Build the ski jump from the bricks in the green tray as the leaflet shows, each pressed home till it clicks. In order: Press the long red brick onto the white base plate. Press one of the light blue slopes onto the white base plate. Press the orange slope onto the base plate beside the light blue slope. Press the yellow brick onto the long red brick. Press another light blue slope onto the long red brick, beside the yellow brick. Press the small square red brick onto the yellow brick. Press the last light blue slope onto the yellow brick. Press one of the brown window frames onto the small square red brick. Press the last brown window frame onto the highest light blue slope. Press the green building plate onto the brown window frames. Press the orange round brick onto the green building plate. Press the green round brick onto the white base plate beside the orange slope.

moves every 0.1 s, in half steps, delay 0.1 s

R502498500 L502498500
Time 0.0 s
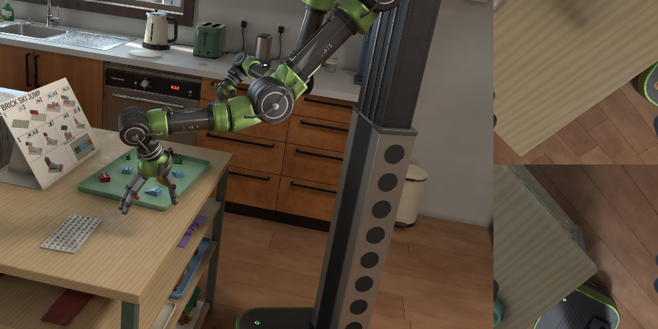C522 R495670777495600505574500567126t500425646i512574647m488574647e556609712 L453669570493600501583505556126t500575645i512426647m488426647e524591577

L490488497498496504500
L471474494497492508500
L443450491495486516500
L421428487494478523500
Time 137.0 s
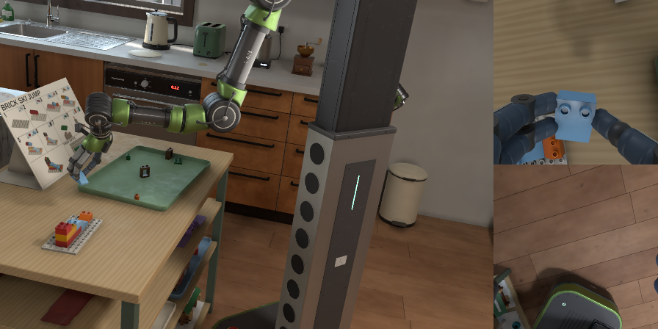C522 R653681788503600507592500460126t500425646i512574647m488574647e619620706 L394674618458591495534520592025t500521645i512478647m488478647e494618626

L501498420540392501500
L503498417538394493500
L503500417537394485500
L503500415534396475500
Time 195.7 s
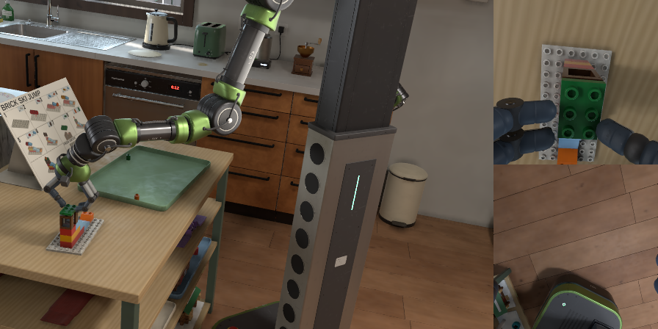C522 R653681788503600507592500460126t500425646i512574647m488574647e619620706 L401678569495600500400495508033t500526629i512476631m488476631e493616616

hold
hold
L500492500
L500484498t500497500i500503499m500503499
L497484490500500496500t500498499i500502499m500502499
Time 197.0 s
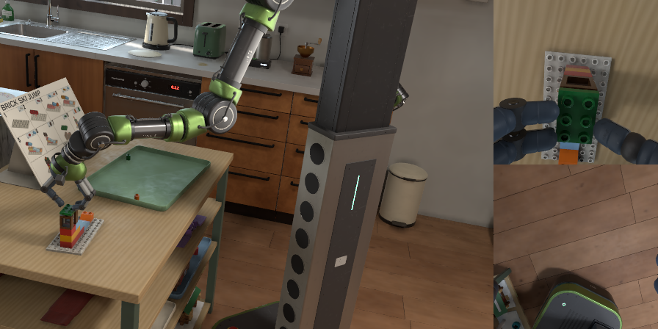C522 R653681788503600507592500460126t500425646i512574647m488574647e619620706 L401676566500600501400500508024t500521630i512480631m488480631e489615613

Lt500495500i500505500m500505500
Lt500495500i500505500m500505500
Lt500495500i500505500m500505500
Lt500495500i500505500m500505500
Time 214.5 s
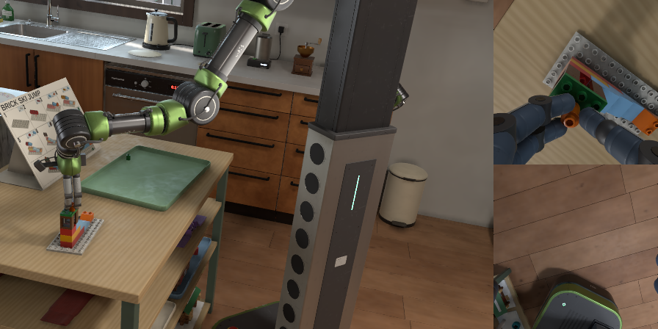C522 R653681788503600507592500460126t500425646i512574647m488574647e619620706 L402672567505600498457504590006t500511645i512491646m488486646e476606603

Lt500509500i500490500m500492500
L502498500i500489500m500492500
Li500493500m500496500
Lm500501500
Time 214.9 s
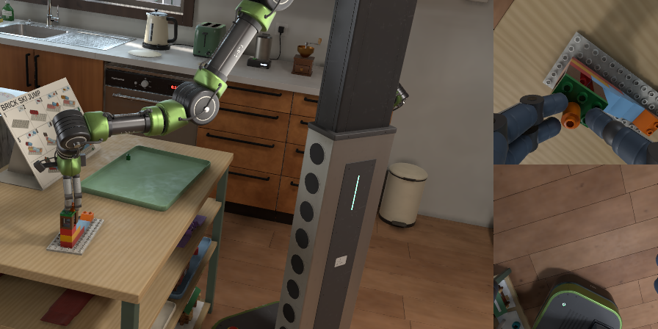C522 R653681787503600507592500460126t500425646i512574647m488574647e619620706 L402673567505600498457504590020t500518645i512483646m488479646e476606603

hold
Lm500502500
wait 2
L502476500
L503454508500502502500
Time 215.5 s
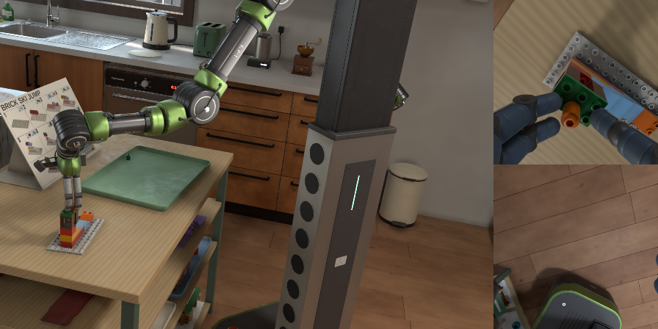C522 R653681787503600507592500460126t500425646i512574647m488574647e619620706 L402673567505600498457504590024t500521645i512480646m488480646e476606603

L505440540497502510500
L509442578494504521500t500498500i500503500m500502500
L514456619487506541500t500498499i500501500
L519470649485506557500t500498500i500502500m500502500
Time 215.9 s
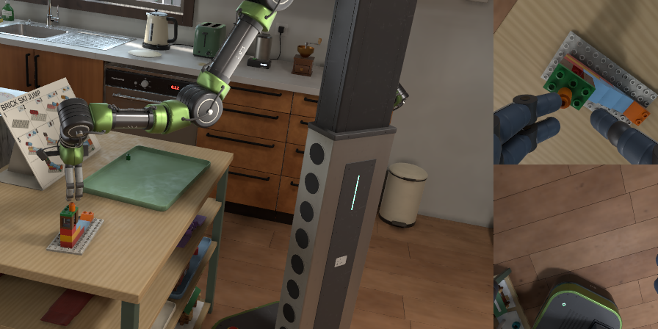C522 R653681787503600507592500460126t500425646i512574647m488574647e619620706 L402664574498600495458503591022t500520645i512481646m488481646e484612611

L522482665488508565500t500498500m500502500
L523490671495510561500t500494498i500504499m500504498
L518494669502512544500t500499500i500501500m500501500
L516498669508512525500t500496499i500503499m500504499
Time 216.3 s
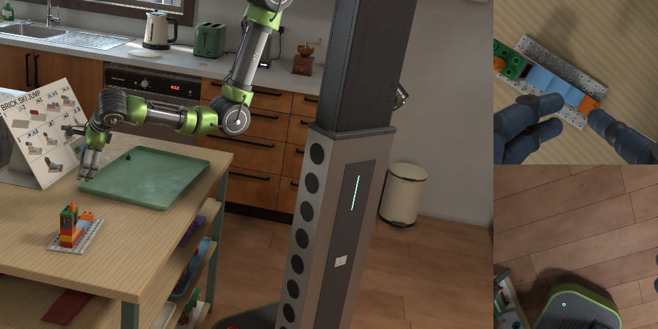C522 R653681788503600506592500460126t500425646i512574647m488574647e619620706 L403662596470595489461498592018t500518645i512482646m488483646e503620625

L512498668513512511500t500503501i500499501m500498501
L512500668514512503500
L512500666516514501500t500503501
L512500668516514501500
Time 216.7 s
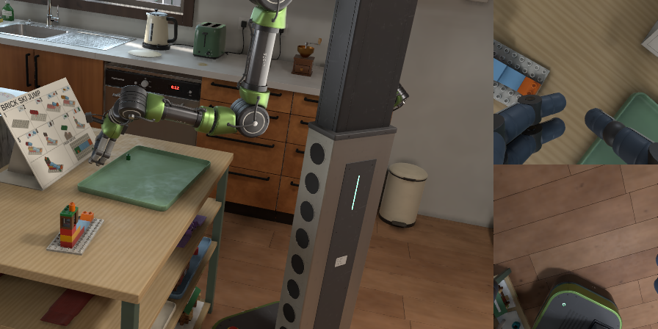C522 R653681788503600507592500460126t500425646i512574647m488574647e619620706 L405661623460591496467490594017t500517645i512483646m488484646e515621632

L514500667516514501500
L512500668514514499500
L512500666514516499500
L512500666514516499500
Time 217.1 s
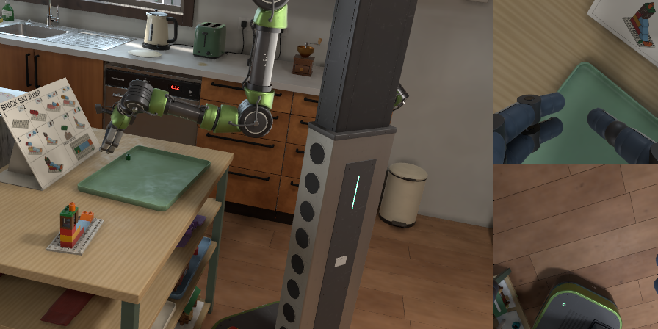C522 R653681788503600506592500460126t500425646i512574647m488574647e619620706 L406661649460591505474483595019t500519645i512482647m488482646e519621633

L510500666514514499500
L510500668514514497500
L510500668514514497500
L510502668512514495500
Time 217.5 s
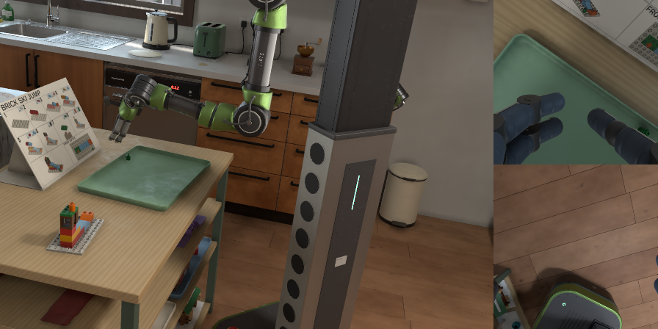C522 R653681788503600506592500460126t500425646i512574647m488574647e619620706 L408661679462591515482476596019t500519645i512482647m488482646e515621633

L510510668505512486500
L508524666494512472500
L505546656480510458500
L502566638470508448500
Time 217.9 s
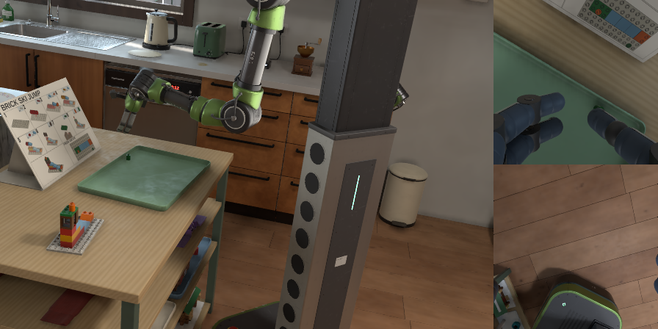C522 R653681788503600507592500460126t500425646i512574647m488574647e619620706 L409663703468593519486475596019t500519645i512482647m488482646e507621638

L501580606468506453500
L502586572471504462500
L503578540480504476500
L506564518
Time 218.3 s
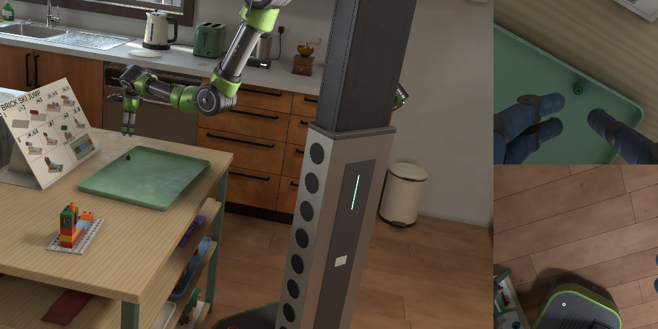C522 R653681788503600506592500460126t500425646i512574647m488574647e619620706 L409677723496600503486497599019t500519645i512482647m488482646e484612656

L504540506
L502520500500500498500
hold
hold
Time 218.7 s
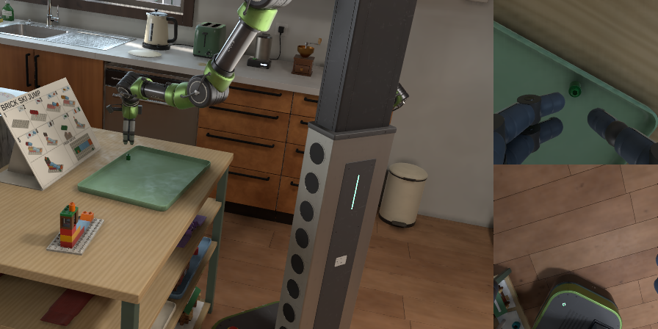C522 R653681788503600507592500460126t500425646i512574647m488574647e619620706 L410684724500600500487500599019t500519645i512482647m488482646e482611658

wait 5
L500498496
hold
hold
L500522498
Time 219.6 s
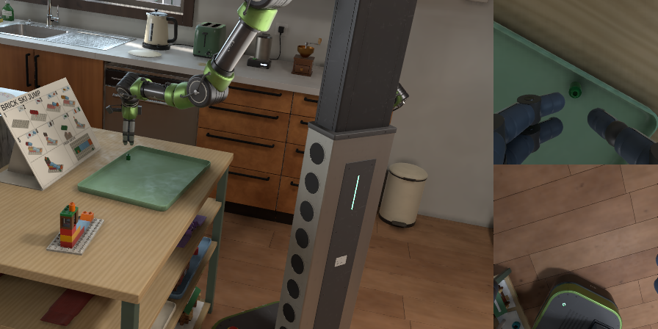C522 R653681788503600506592500460126t500425646i512574647m488574647e619620706 L410684724500600500487500599019t500519645i512482647m488482646e481610658

L502544498
L502560500
L500562500
L500552500
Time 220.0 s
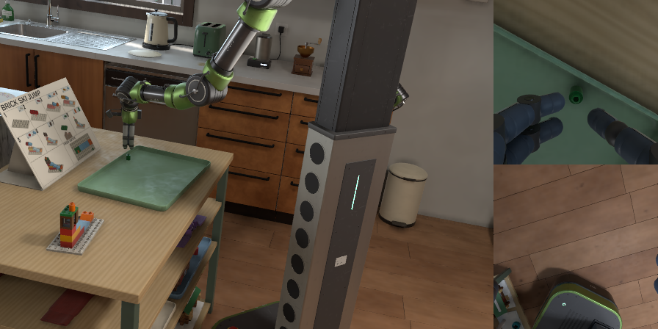C522 R653681788503600507592500460126t500425646i512574647m488574647e619620706 L410689724500600500487500599019t500519645i512482647m488482646e480610659

L502542498
L502528498
L500518498
hold
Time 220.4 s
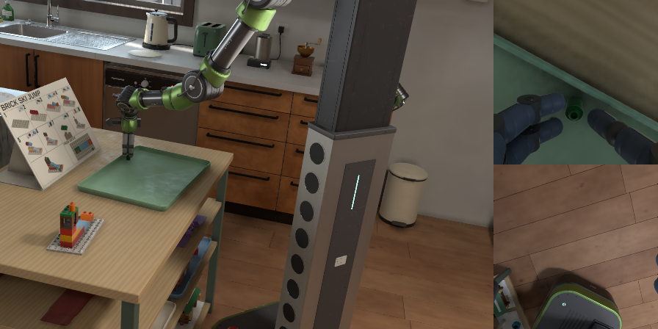C522 R653681788503600506592500460126t500425646i512574647m488574647e619620706 L410697724500600500487500599019t500519645i512482647m488482646e477608661

hold
hold
L502500498500498500500t500497500i500504500m500503500
Lt500496500i500505500m500504500
Lt500496500i500505500m500504500
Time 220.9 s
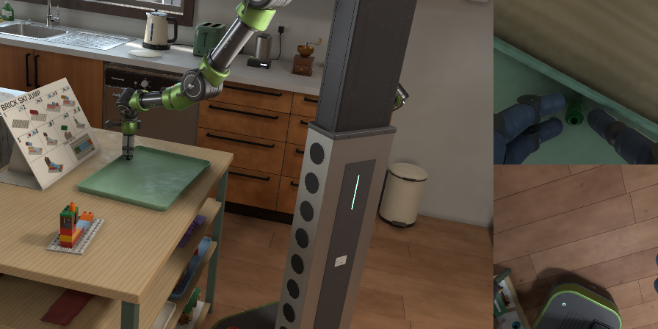C522 R653681788503600506592500460126t500425646i512574647m488574647e619620706 L410698724500600500487500599018t500518645i512483647m488483646e477607661

Lt500496500i500505500m500504500
Lt500496500i500505500m500504500
Lt500496500i500505500m500504500
Lt500501500i500501500m500502500
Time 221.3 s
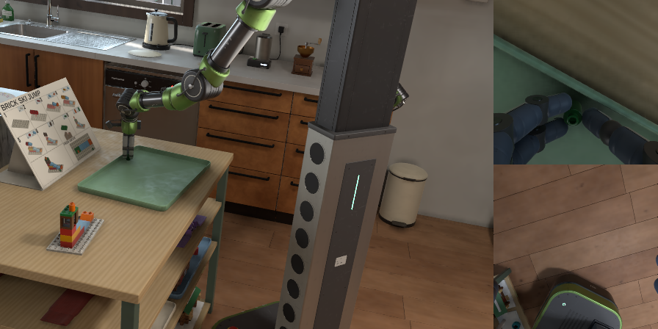C522 R653681788503600506592500460126t500425646i512574647m488574647e619620706 L410698724500600500486500599008t500513646i512489647m488488647e477607661

Lt500497499i500503499m500503499
Lt500492496i500505497m500505497
Lt500489495i500508496m500507497
Lm500507497
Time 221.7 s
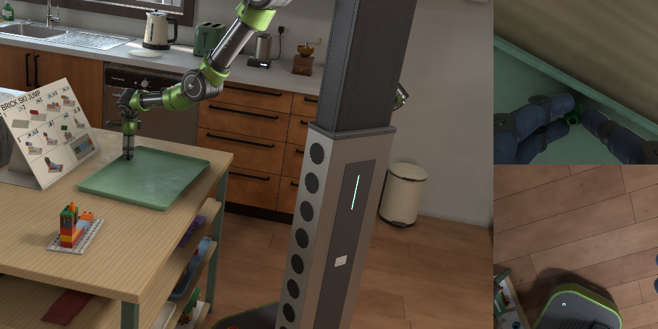C522 R653681788503600506592500460126t500425646i512574647m488574647e619620706 L410698724500600500486500599005t500512644i512491646m488488646e477607661

Lm500508497
Li500506498
Lt500492497
Li500505498
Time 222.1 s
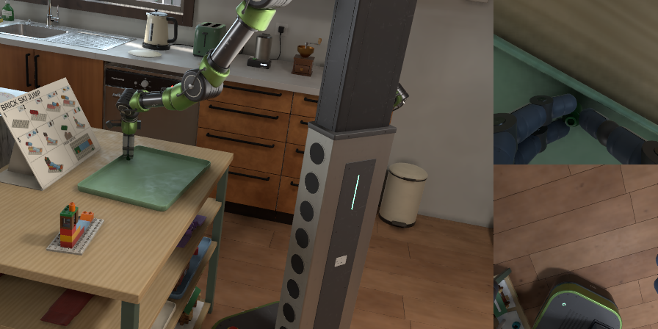C522 R653681788503600506592500460126t500425646i512574647m488574647e619620706 L410698724500600500486500599004t500511644i512492646m488488646e477607661

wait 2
L500476496
L501452490502500502500
L501432462509500509500
L504426425516500521500
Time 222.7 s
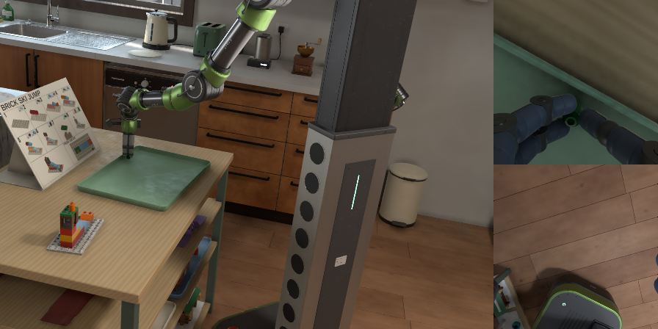C522 R653681788503600506592500460126t500425646i512574647m488574647e619620706 L410696724500600500486500599004t500511644i512492646m488488646e478608660

L508438381527502538500
L509452351532502551500
L512472332529500554500
L509484327518500549500
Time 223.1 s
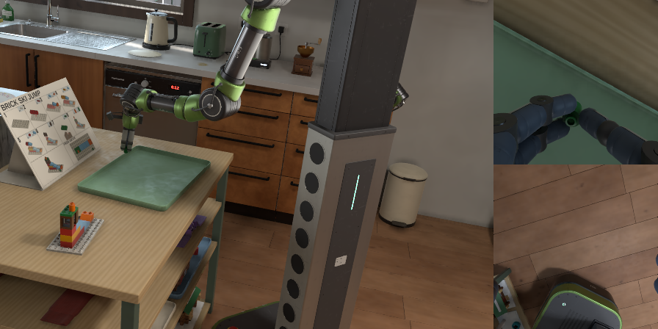C522 R653681788503600506592500460126t500425646i512574647m488574647e619620706 L410686710484598512488486598004t500511644i512492646m488488646e496618645

L505494327505498534500
L503498327494498521500
L501500327487498511500m500509496
L501500327482498506500
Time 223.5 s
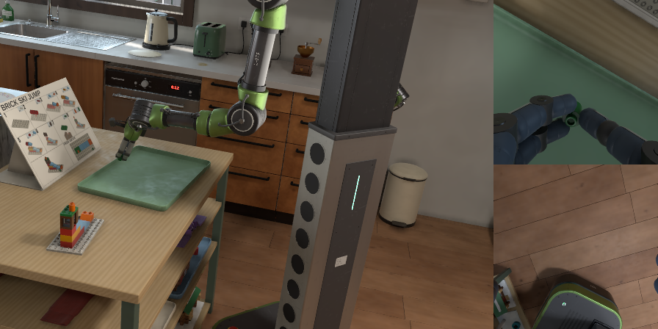C522 R653681788503600506592500460126t500425646i512574647m488574647e619620706 L411684683464591518492478597004t500511644i512492646m488488646e514621634

L503500327482498504500
L503500325480498504500
L503502325480496502500
L503502327480496498500
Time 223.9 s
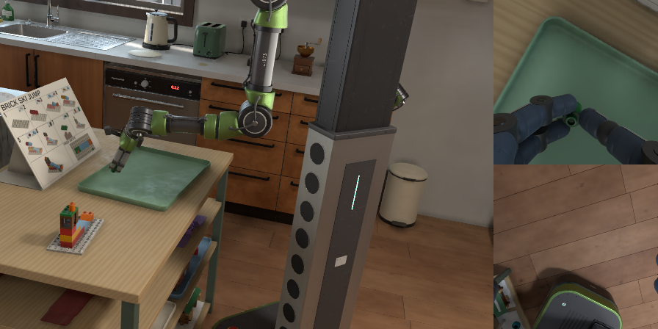C522 R653681788503600506592500460126t500425646i512574647m488574647e619620706 L411684656461591510492486599004t500511644i512492646m488488646e520621633

L501502327479498484500
L497502328479498466500
L496506330481498447500
L494508334487498437500
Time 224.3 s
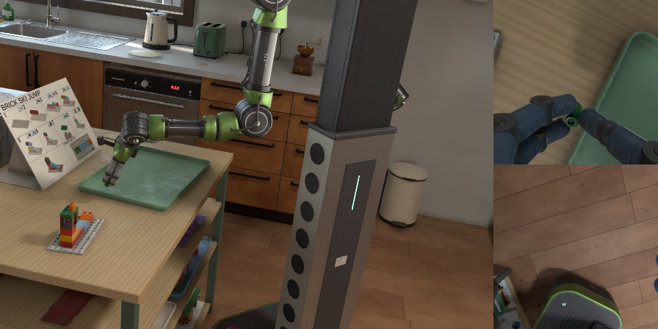C522 R653681788503600506592500460126t500425646i512574647m488574647e619620706 L412684630466594500490497599004t500511644i512492646m488488646e516621632

L495512350491498443500
L497518372496498454500
L500528408497500470500
L503532442499500484500
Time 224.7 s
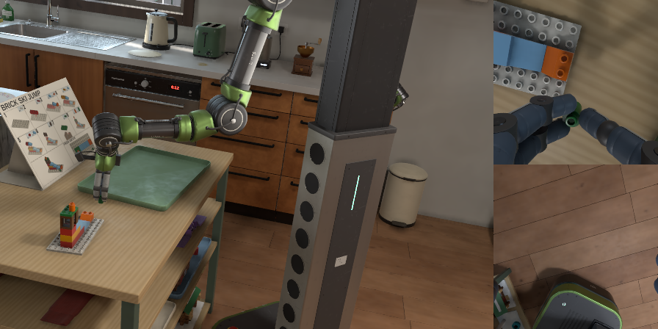C522 R653681788503600507592500460126t500425646i512574647m488574647e619620706 L412686606495600495490505599004t500511644i512492646m488488646e496618624

L503526470
hold
hold
hold
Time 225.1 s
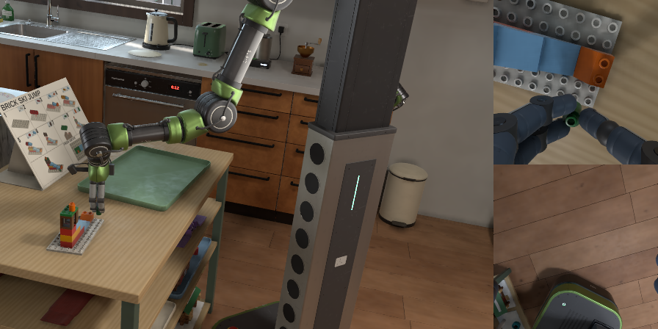C522 R653681788503600507592500460126t500425646i512574647m488574647e619620706 L413691599502600495490506599004t500511644i512492646m488489646e490616620

hold
L500512498
L500526498498500500500
L500530498
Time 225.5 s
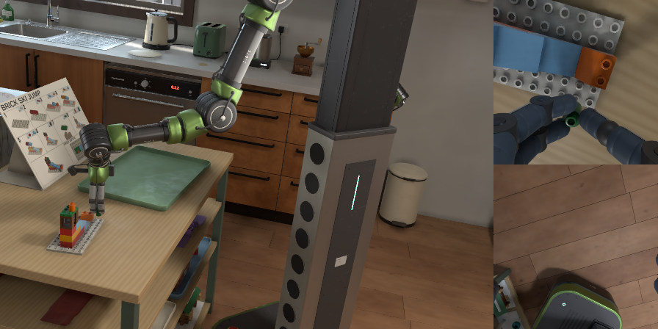C522 R653681788503600507592500460126t500425646i512574647m488574647e619620706 L412692598502600494490506599004t500511644i512492646m488489646e489616620

L500526500
L500518500
L502512500
L502508500i500504499m500510496
